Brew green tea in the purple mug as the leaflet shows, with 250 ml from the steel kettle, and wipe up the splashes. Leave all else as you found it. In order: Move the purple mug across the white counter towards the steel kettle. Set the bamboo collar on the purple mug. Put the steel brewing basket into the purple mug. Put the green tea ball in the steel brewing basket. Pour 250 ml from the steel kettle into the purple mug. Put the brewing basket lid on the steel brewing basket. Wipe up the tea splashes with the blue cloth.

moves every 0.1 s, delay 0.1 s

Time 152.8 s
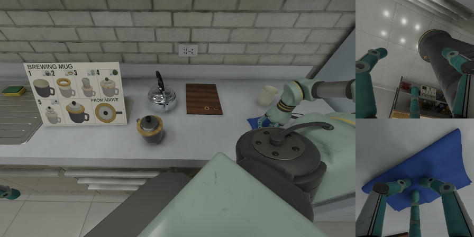C548 R610640357499600500420499441021t500482646i516510647m484510647e620539302 L401581258500600500564500577117t500567647i557467647m443467647e366530198 E456548

R550503503i502499501
R534503489i502499501
R507503480t500498501
R478503478
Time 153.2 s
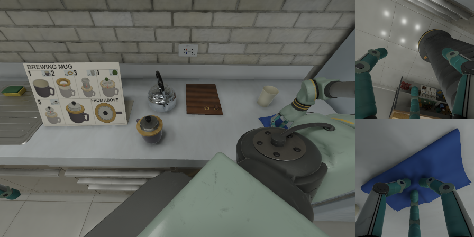C548 R624640358499600500420500441020t500482646i515509646m483508647e620541301 L401581258500600500564500577117t500567647i557467647m443467647e366530198 E456548

R454503481
R439503484i502501502
R434503485i502502502m498503501
R433503486m498504501
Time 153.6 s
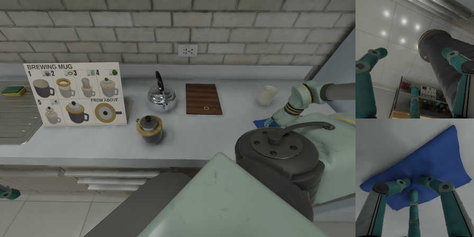C548 R608640352501600500420501441019t500481647i516506647m485507646e619535299 L401581259500600500564500577117t500567647i557467647m443467647e366530199 E456548

R434503486i502504501
R434503486t500501500
R434503486i501505501m498503501
R434503485
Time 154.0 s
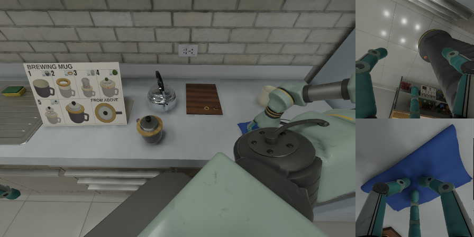C548 R586640348501600500420501441020t500482647i516508646m485509646e617535305 L401581258500600500564500577117t500567647i557467647m443467647e366530198 E456548

R434503489i501504502m498503502
R434503496
R435503503m497502502
R435503509
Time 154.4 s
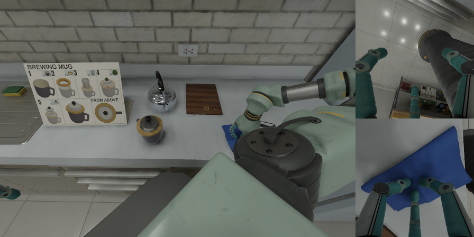C548 R565640346501600500420501441019t500482647i515508647m486509646e613540316 L401581258500600500564500577117t500567647i557467647m443467647e366530199 E456548

R435503512
R435503514
R435503514i502504501
R435502514
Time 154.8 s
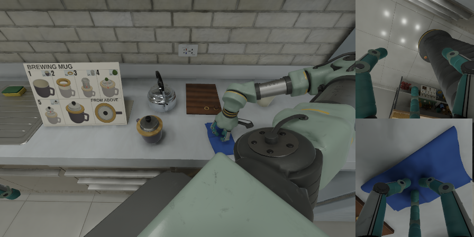C548 R544640350500600500420500441019t500482647i515509647m485509646e604550331 L401581258500600500564500577117t500567647i557467647m443467647e366530198 E456548

R446502511m496503501
R466502507t500499500m496503501
R485502502m496502502
hold
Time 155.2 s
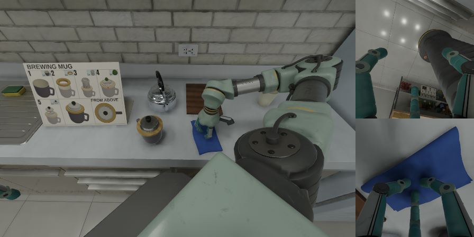C548 R531640353500600500420500441021t500482646i516510647m484510646e595556340 L401581258500600500564500577117t500567647i557467647m443467647e366530198 E456548

Rm496501502
hold
Rt500496501i504503502m494503502
Ri505503501m493504501
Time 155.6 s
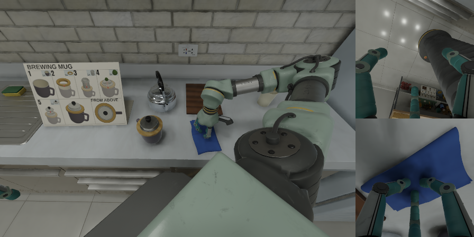C548 R530640353500600500420500441021t500481646i516510647m484509647e595556341 L401581258500600500564500577117t500567647i557467647m443467647e366530198 E456548

R500500499t500494500i507504501m491505501
R500492499t500493500i508505501m491505501
R501480499t500492501i509505502m491505502
R503462498t500493501i508505501m492504501
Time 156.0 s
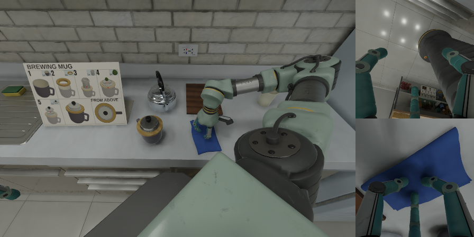C548 R530638353500600500420500441038t500474647i523514647m476514647e595555340 L401581258500600500564500577117t500567647i557467647m443467647e366530198 E456548

R507448497500501500500t500498500i502500499m499500499
R516443494500507500500t500501500i499498499m502499499
R526446492500514500500t500501499i498498499
R536452489500520500500
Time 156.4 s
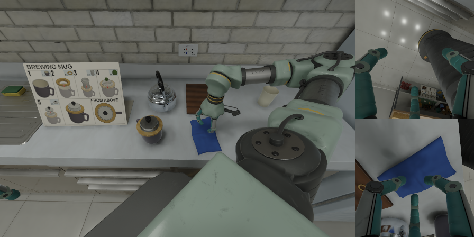C548 R534621352500600500416500446040t500473647i524514647m475514647e602550334 L401581258500600500564500577117t500567647i557467647m443467647e366530198 E456548

R542455488500523500500t500499500i501500500e532485458
R545457488500524500500i501500500
R546458487499524500500t500498500i501501500m499501500
R546458487499523500500i501501500
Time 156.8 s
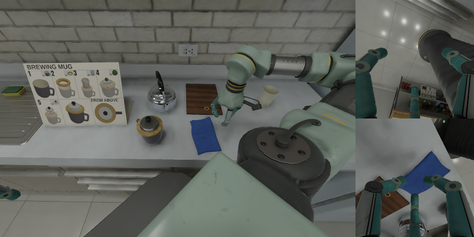C548 R549607349500600500404500470041t500471647i525514647m475514647e612545318 L401581258500600500564500577117t500567647i557467647m443467647e366530198 E456548

R546458487500523500500t500498500i501501500m498501500
R546458487500523499500i501501500
R543460487500523499500
R531471491500516499500e508491472
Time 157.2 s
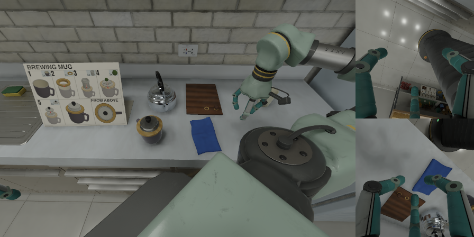C548 R562595345500600500400500493044t500470646i526515647m474515647e618541305 L401581258500600500564500577117t500567647i557467647m443467647e366530198 E456548

R516484494500509500500
hold
hold
hold
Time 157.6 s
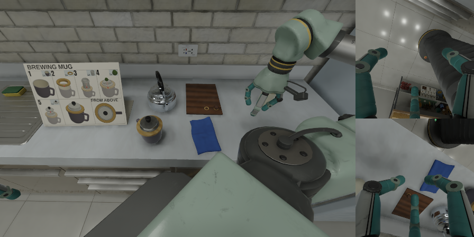C548 R568589344500600500400500505045t500470646i526515647m474515647e620539297 L401581258500600500564500577117t500567647i557467647m443467647e366530198 E456548

hold
hold
hold
hold
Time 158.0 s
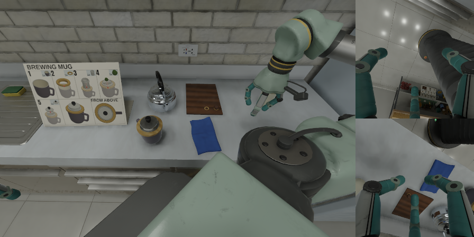C548 R568589344500600500400500505045t500470646i526515647m474515647e620539297 L401581258500600500564500577117t500567647i557467647m443467647e366530198 E456548

hold
hold
hold
hold
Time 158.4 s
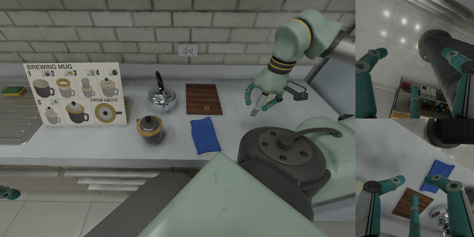C548 R568589344500600500400500505045t500470646i526515647m474515647e620539297 L401581258500600500564500577117t500567647i557467647m443467647e366530198 E456548

hold
hold
hold
hold
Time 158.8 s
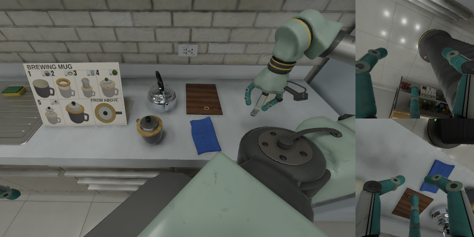C548 R568589344500600500400500505045t500470646i526515647m474515647e620539297 L401581258500600500564500577117t500567647i557467647m443467647e366530198 E456548

hold
hold
hold
hold
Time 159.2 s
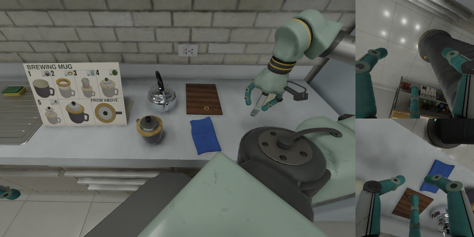C548 R568589344500600500400500505045t500470646i526515647m474515647e620539297 L401581258500600500564500577117t500567647i557467647m443467647e366530198 E456548

done
